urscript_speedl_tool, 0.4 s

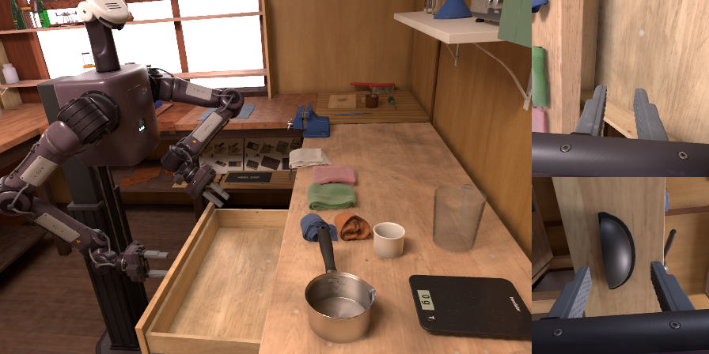R -369 743 1011, 99 0 -15, 0 -100 0, 60. L -190 603 1159, 72 65 -24, -65 76 8, 27. Base. Camera 1514, -3 42 91, 100 7 0

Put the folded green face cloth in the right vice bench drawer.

speedl(in_tool([0.004, 0.015, 0.005, 0.00, 0.02, 0.00]), a=5) # right
rq_move(122) # right
speedl(in_tool([-0.007, -0.007, -0.001, 0.00, 0.00, 0.00]), a=5) # left
rq_move(192) # left
set_base([0.000, 0.000, 0.000])
